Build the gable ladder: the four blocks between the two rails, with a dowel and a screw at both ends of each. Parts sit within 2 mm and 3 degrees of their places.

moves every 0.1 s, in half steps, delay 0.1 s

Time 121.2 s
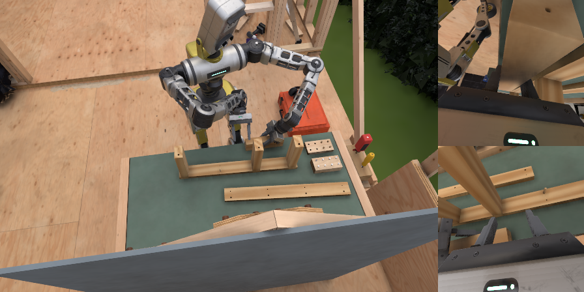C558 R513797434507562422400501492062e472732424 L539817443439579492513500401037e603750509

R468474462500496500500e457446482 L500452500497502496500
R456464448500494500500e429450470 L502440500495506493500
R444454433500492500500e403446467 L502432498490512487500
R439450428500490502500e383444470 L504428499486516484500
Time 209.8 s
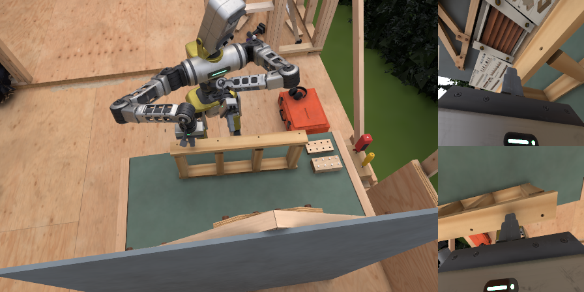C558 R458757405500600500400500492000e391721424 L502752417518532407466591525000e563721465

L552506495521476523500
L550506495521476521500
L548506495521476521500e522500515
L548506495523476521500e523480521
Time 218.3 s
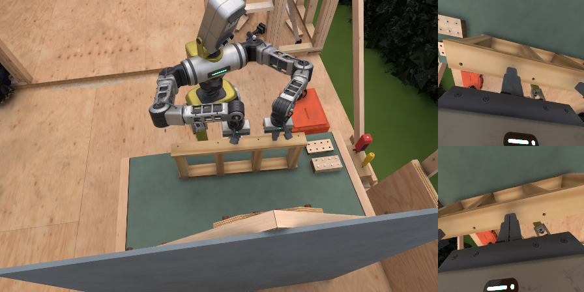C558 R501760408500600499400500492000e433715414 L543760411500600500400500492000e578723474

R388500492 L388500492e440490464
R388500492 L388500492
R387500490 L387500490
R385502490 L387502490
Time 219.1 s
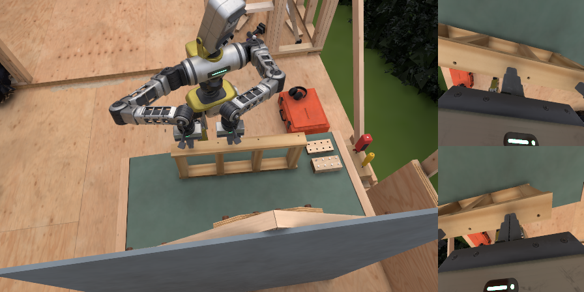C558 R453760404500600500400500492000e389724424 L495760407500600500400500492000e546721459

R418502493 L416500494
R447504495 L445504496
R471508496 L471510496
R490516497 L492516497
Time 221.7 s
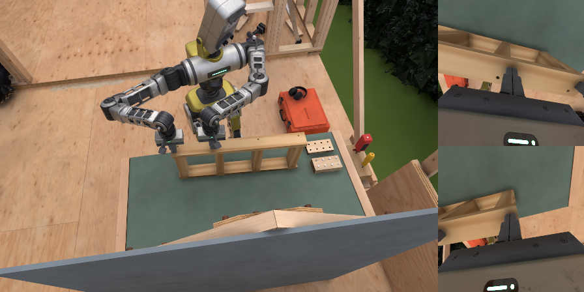C558 R437765402501600499400500492000e375729435 L479764405499600499400499492000e529722457

R500466502502500502500 L515492532
R502478500 L521510546
R502490500 L526522555e571504504
R500496500 L526522557500498500500e568506507
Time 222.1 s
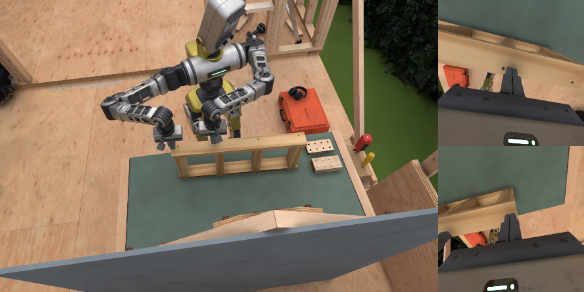C558 R437759402500600500400500492000e377728434 L481763412499600499400499492000e536722458

L518518544
L512510529
L506506513
hold
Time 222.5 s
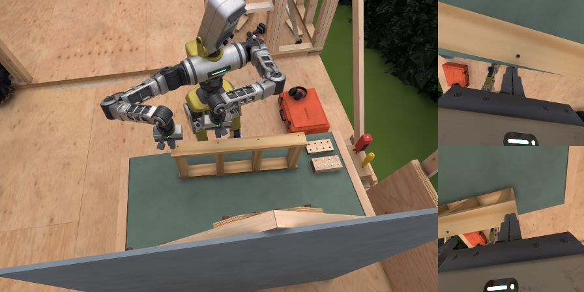C558 R437758402500600500400500492000e377727434 L486766421499600498400499491000e547723459

hold
hold
hold
B499500501
B492500509
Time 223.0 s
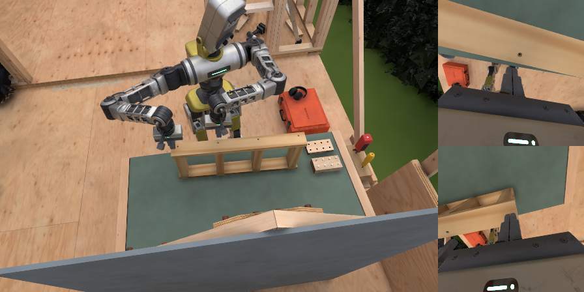C558 R437758402500600500400500492000e377727434 L486767422499600499400499491000e547723459

B480499524
B465499542
R501498504 B453498556
L501498504 B446497564
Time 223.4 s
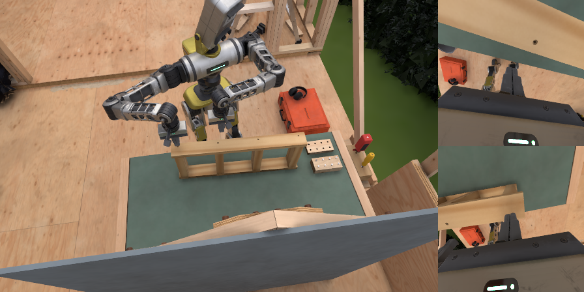C558 R442758408500600500401500484000e379727434 L490767432499600499402499483000e548723470

R500500502 B444496567
L500500500 B446497565
B453498556
B464498543
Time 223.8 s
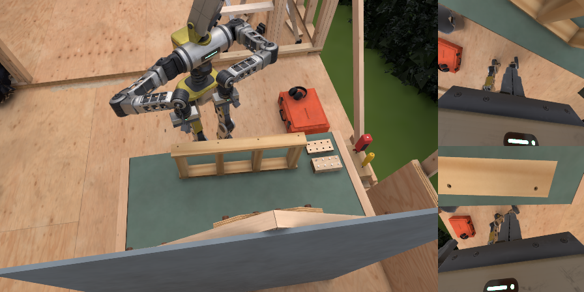C558 R453758427500600500407500463000e387727438 L495766460500600498407499462000e543723513

L499502496 B479499527
B494499512
R499502496 L501502494 B510500507
B525500513
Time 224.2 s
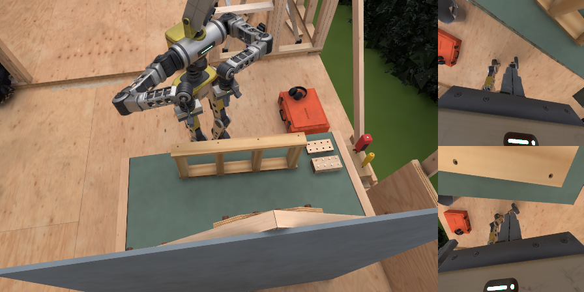C558 R456758430500600500409500458000e389727439 L495766465500600498409499458000e540723521

B539501524
R508502497 B549502533
L504502499 B557502538
B561502541
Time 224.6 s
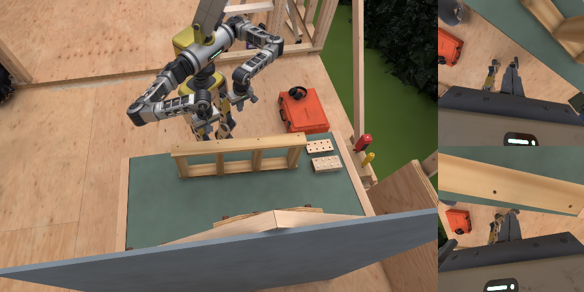C558 R478758419500600500413500452000e406727425 L515766456500600499413499451000e553723516

B561502541
B557502538
L500500502 B549502532
B538502525
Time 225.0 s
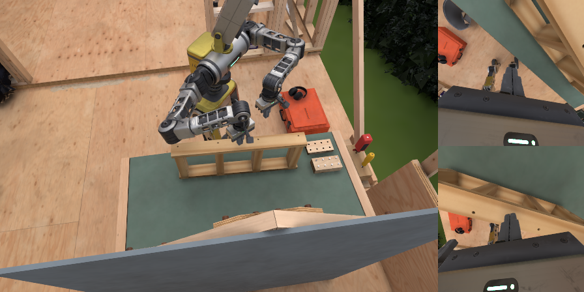C558 R512758405500600500419500442000e441727403 L544767447500600499419499441000e575723511

B524501517
L494498501
R494498501 L494498501 B500500495
B498500482
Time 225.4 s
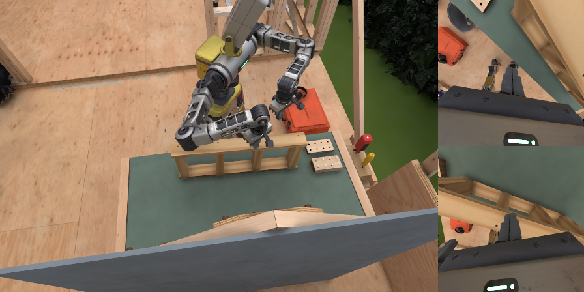C558 R524758402500600500421500439000e456727395 L554767445500600499421499438000e585723509

B500500470
R500502498 L502502498 B501500459
B501500449
B500500440
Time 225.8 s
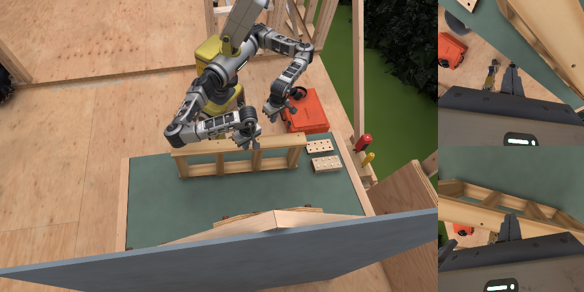C558 R512758399500600500415500447000e447728398 L547767439500600499416499446000e584723503

R498500500 L498500498 B500500432
L498500498 B500500426
L498500500500502500500 B501500423
R498500500 B501500421
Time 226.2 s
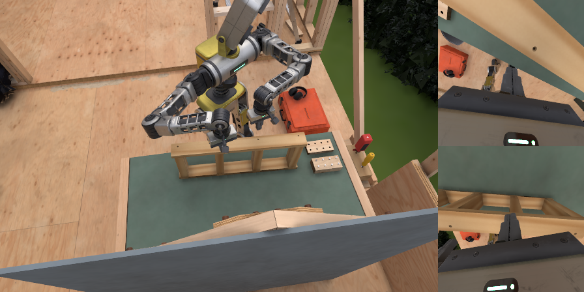C558 R487758398500600500406500465000e423728410 L529767430500600499407499464000e578723485

B500500421
B500500424
B500500428
B500500434
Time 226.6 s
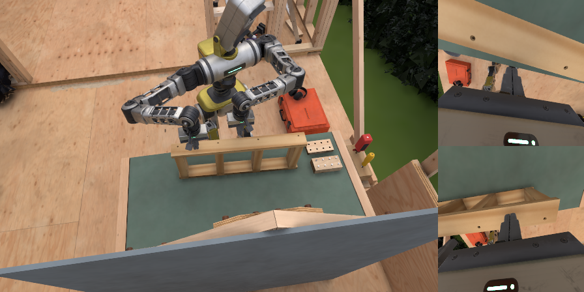C558 R459758402500600500401500487000e400728428 L507767424499600499401499487000e568723466

R502500500 B500500442
B500500452
R502500500 L502500500 B500500462
B500500473
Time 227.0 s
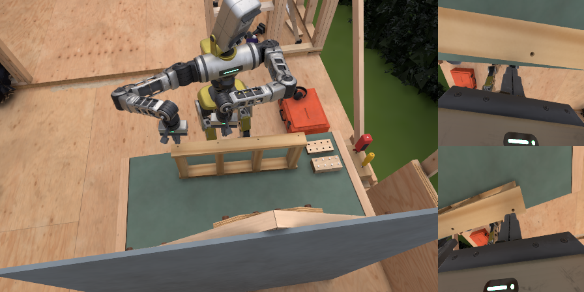C558 R440758409500600500400500504000e385728446 L491767423499600499400499504000e557723453

R502500500 B500500486
R504500497 L502500500500498502500
hold
L502500500500500500500
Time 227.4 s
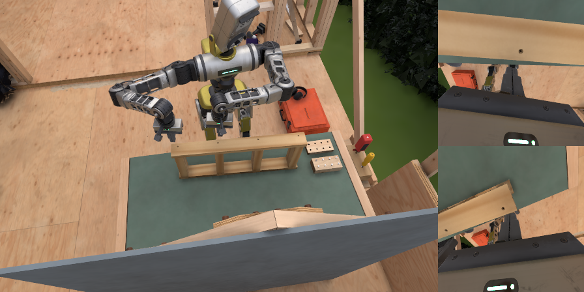C558 R436758411500600500400500507000e381728451 L488767423499600499400499506000e554724450

hold
hold
L512502502500500500540
L529506508498498500540
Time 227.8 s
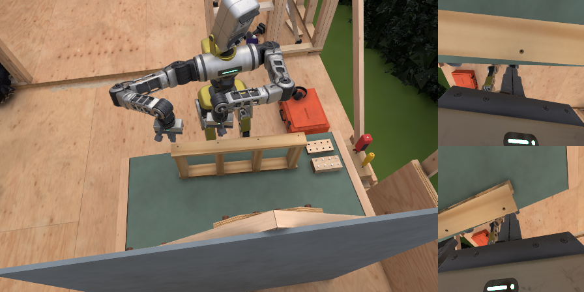C558 R436758411500600500400500507000e382727451 L488767423499600499400499507000e554724450

L557510514496496501540
L582514521496496501530
L598518525494496499500
L607520527494496499500
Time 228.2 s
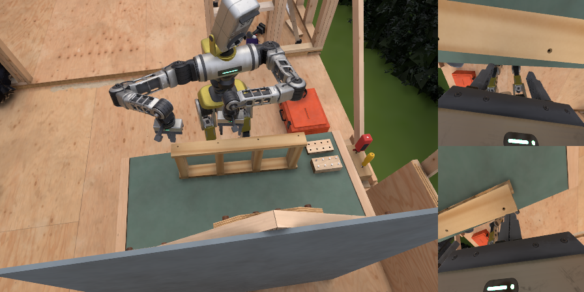C558 R436758411500600500400500507000e382728451 L502769426499600496400499504070e567725452

L609520527494496499500e603510544
L609520527496496499500e603510554
L609520527496496499500
L609520527494496499500
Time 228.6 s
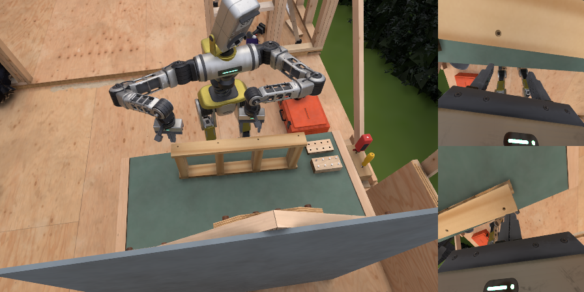C558 R436758411500600500400500507000e382727451 L525773432499600491400499501070e589728461

L609518527494496499500
L609518529494494499500
L609520525494494499500
L610520523496496499500
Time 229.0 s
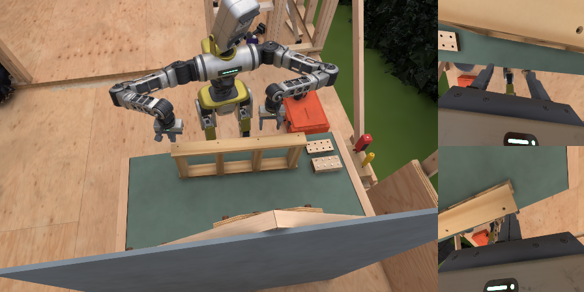C558 R436758411500600500400500507000e382728451 L551778439500599485400500497070e612734483

L612520519496496499500e555512607
L611520515494496497500e543506605
L613518510494494497500
L614518506494494499500
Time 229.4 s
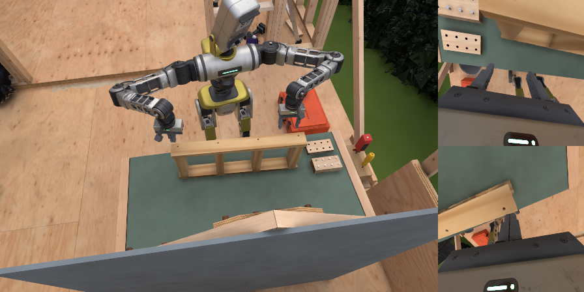C558 R436758411500600500400500507000e382728451 L572782442501598482400500495070e620736500

L613518500494494499500
L612520494494496499500
L614518490494496499500
L613518488494496499500
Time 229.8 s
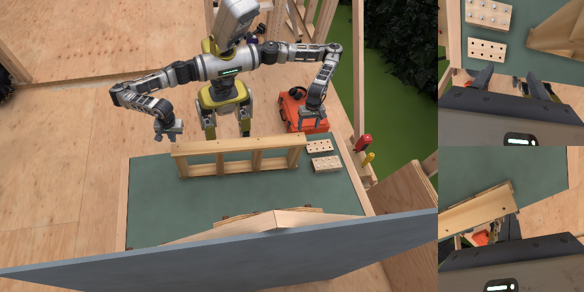C558 R436758411500600500400500507000e382728451 L596786441502597477400500491070e624738518

L611518486492496499500
L611518486492494499500
L613516486494494497500
L613518484494496497500
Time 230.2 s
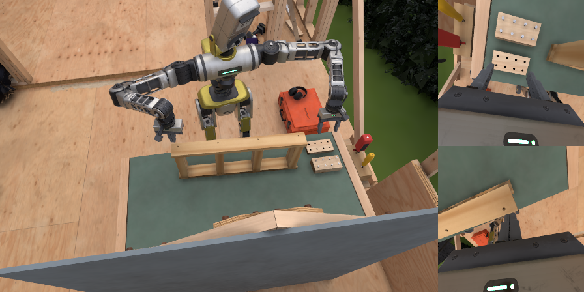C558 R436758411500600500400500507000e382728451 L620790438503596472401500488070e624739525

L611518484494496499500
L611518486492496499500
L611516484492496499500e501500478
L611518484494494499500
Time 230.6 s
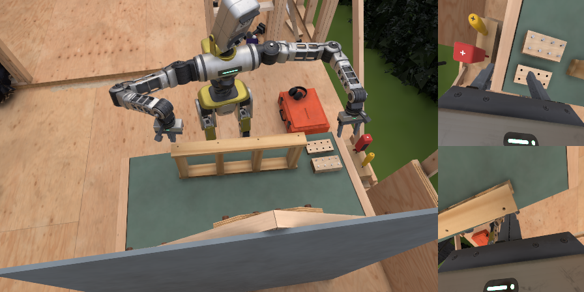C558 R436758411500600500400500507000e382728451 L644794436505595468401500485070e624740524

L605514483494496497500
L593516487494496499500
L567510491496496499500
L539506492498498498500
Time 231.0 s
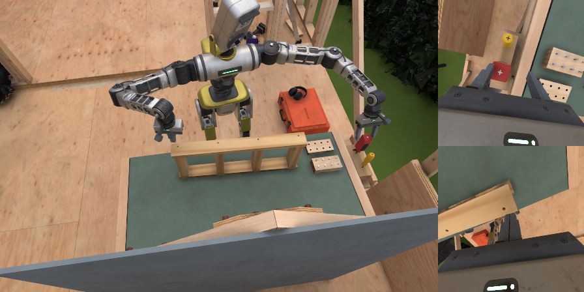C558 R436758411500600500400500507000e382727451 L665797433506593464402499482070e623742515

L517502494
hold
hold
hold
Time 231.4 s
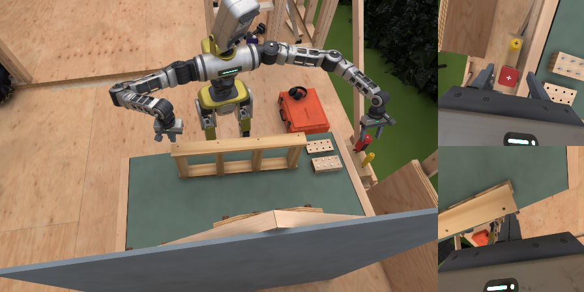C558 R436758411500600500400500507000e382727451 L669797432507593463402500481070e623743511

L500510502500502500500
L501524506500504500500
L501544506500504500500
L501560504
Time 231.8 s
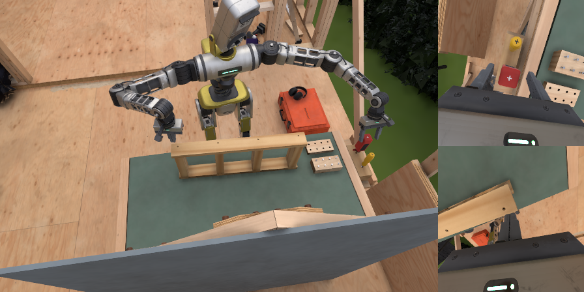C558 R436758411500600500400500507000e382727451 L669801433506593463401500483070e623743511

L500570500
L500568500
L500552500
L500534500
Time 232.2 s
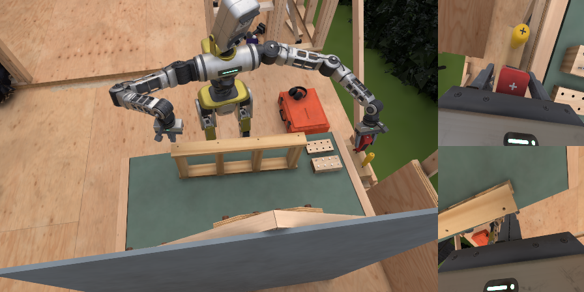C558 R436758411500600500400500507000e382727451 L669816433506593463401500484070e622749508

L500516500
hold
L500500500
L500500500500500500460
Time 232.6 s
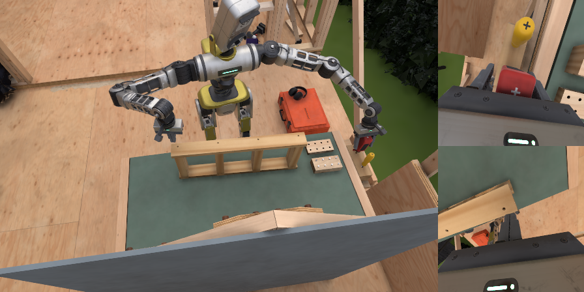C558 R436758411500600500400500507000e382727451 L669818433506593463401500484070e621750508

L500500500500500500460
L500500500500500500460
L500500500500500500478
hold
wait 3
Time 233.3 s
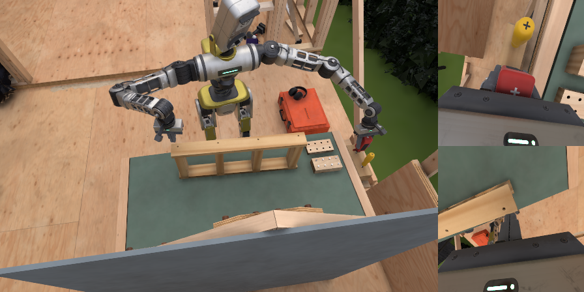C558 R436758411500600500400500507000e382727451 L669818433506593463401500484042e621750508

L500488500
L500472500
L500446500e506472513
L498428500
L500420500
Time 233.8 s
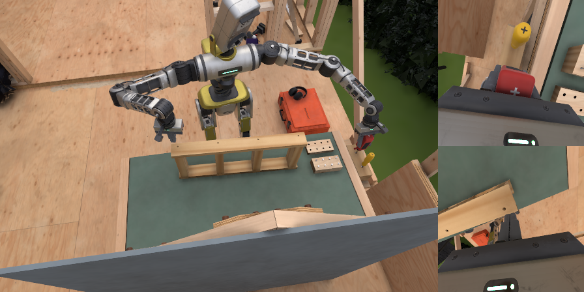C558 R437758411500600500400500507000e382728451 L669811433506593463401500484042e622746510

L498420498
L485426496498502498500
L469432494
L446434489495502497500
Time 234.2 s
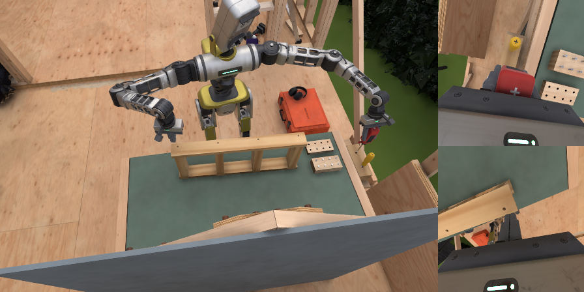C558 R437758411500600500400500507000e382728451 L667795433507593463401501484042e623741514

L429432484495502497500
L417430481495502497500
L415430482495502497500
L412436478495502497500
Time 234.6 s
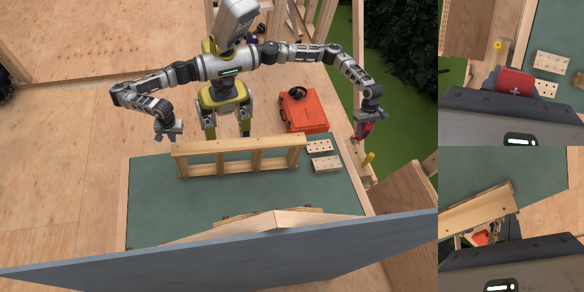C558 R437758411500600500400500507000e382728451 L654782430508591460401503485042e624739519

L410444474496502499500e499484494
L403456467e497484480
L400468462500502500500e497486464
L399484458505502503500
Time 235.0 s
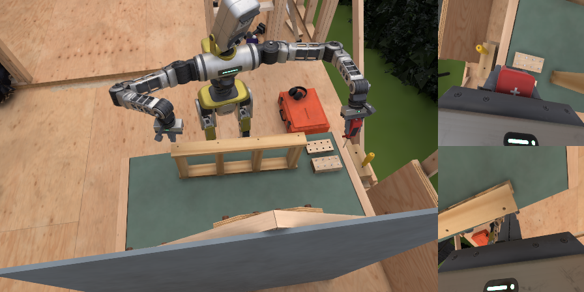C558 R437758411500600500400500507000e382727451 L635771425510590457401504486042e624736518

L401494453505502505500
L409508454505502505500
L421516459507500505500
L443514470505500505500
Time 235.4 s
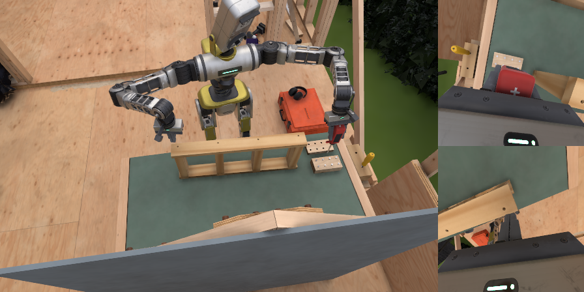C558 R436758411500600500400500507000e382727451 L614769415507592460401502487042e622735506

L465508481503500504500
L485502492
hold
hold
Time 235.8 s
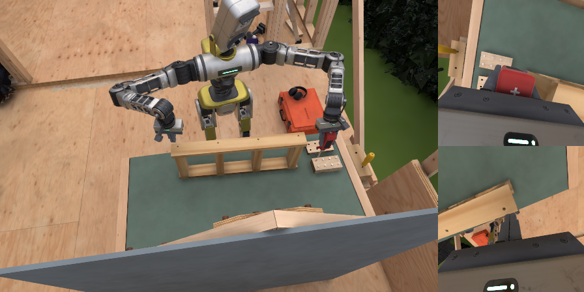C558 R437758411500600500400500507000e382727451 L606772410505593463401500487042e620735500

L502508502
L502520502
L502526502
L500524500498500500500
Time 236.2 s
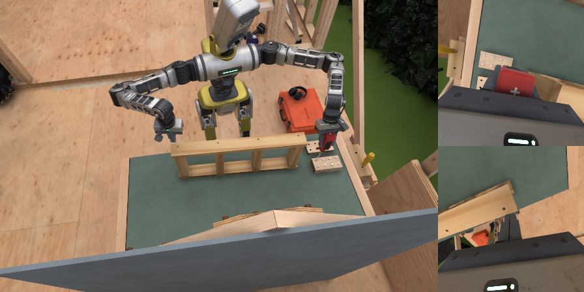C558 R436758411500600500400500507000e382727451 L606775411505593463401500487042e620736500

L500520500e501500506
L500516502
L500514502
L500508500
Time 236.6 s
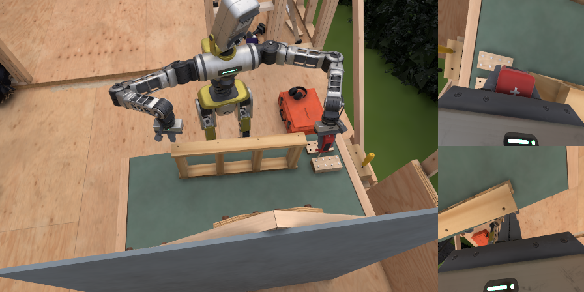C558 R436758411500600500400500507000e382727451 L606778411505592462401500487042e621737501

L500502500
L500496500
L500486500
L500474500
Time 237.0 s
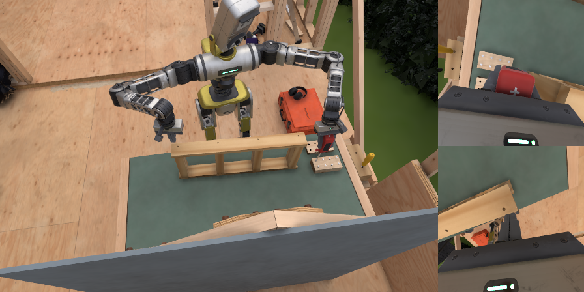C558 R437758411500600500400500507000e382727451 L606778411504593462401499487041e620737501

L498454500
L500442500
L500446500
L500462500
